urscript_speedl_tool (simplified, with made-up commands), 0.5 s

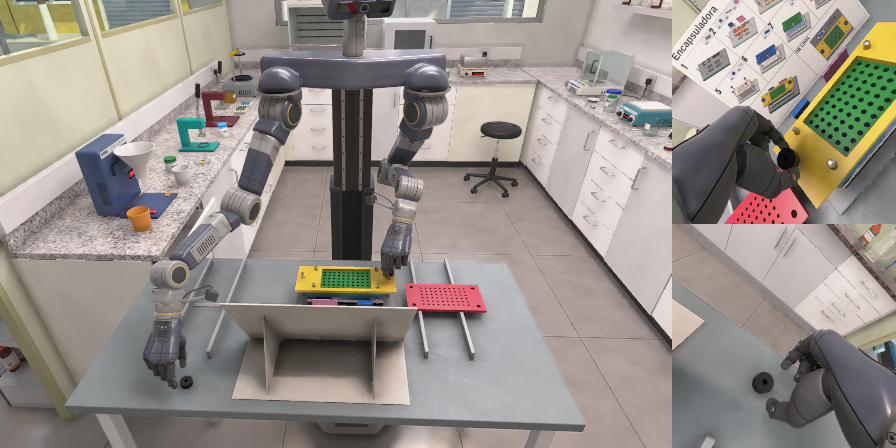R -387 811 653, 0 100 1, -3 1 -100, 27, tips 15 18 124, 15 76 125, 6 43 74, -10 40 66, -21 39 60. L 138 734 938, 0 100 -1, 38 0 93, 13, tips 16 -27 124, 16 -65 125, 7 -45 63, -10 -43 56, -22 -42 51. Base. Camera 854, -1 52 85, 100 2 0

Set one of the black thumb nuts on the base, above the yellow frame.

right: speedl(in_tool([0.000, 0.000, 0.000, 0.00, 0.00, 0.00]), a=5)
right: rq_move(184)
right: set_thumb([0.000, 0.000, 0.000])
right: set_index([0.000, 0.000, 0.000])
right: set_middle([0.000, 0.000, 0.000])
right: set_ring([0.000, 0.000, 0.000])
right: set_little([0.000, 0.000, 0.000])
left: speedl(in_tool([-0.001, 0.000, 0.023, 0.00, 0.00, 0.00]), a=5)
left: rq_move(255)
left: set_thumb([0.000, 0.000, 0.000])
left: set_index([0.000, 0.000, 0.000])
left: set_middle([0.000, 0.000, 0.000])
left: set_ring([0.000, 0.000, 0.000])
left: set_little([0.000, 0.000, 0.000])
set_base([0.000, 0.000, 0.000])
